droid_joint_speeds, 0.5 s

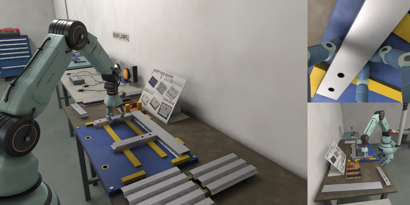R joints -25 32 92 -5 45 132, 468 232 816, 1 2 -100, -25 -97 -3, 33, tips 0 -33 147, 12 16 142, -13 16 143. Torso joints 181. Base. Camera -140 -718 1347, 64 68 -37, 72 -69 -1

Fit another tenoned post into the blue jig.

[0.02, 0.02, -0.05, 0.01, 0.02, -0.04, 0.89, 0.000, 0.000, 0.000, -0.018, 0.008, -0.008, 0.013, 0.009, -0.003, 0.000, 0.000, 0.000, 0.000]
